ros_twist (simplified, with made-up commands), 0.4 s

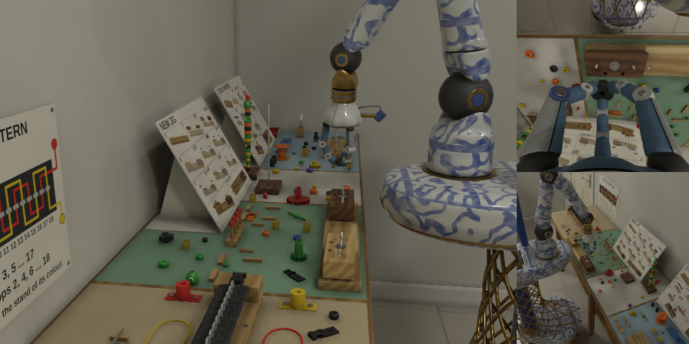R 325 -89 152, 2 -8 -100, 50 86 -6, 13, tips 0 -15 145, 12 7 146, -13 7 146. Base. Camera 316 1271 503, 15 -95 -27, -99 -16 -1

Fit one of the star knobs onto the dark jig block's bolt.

twist: {linear: {x: 0.000, y: 0.000, z: 0.000}, angular: {x: 0.00, y: 0.00, z: 0.00}}
gripper: {position: 0.000}
thumb: {thumb_x: 0.000, thumb_y: 0.000, thumb_z: 0.000}
index: {index_x: 0.000, index_y: 0.000, index_z: 0.000}
middle: {middle_x: 0.000, middle_y: 0.000, middle_z: 0.000}
cmd_vel: {linear: {x: -0.002, y: 0.080}, angular: {z: 0.000}}
